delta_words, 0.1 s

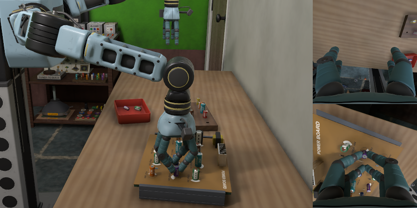R 50 417 722, -1 100 -2, -97 -2 -22, 5, tips 18 -11 130, 19 10 130, -19 5 129, -19 -5 129. L 64 247 1476, 0 100 0, 8 0 -100, 112, tips 19 66 131, 19 -66 131, -19 -66 131, -19 66 131. Base. Camera 480, 1 35 94, 100 -2 0

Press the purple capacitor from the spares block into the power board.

R down 9 tipaway 0 close 5t500523488i500465475m500470478r500529478 L right 0 B500500500
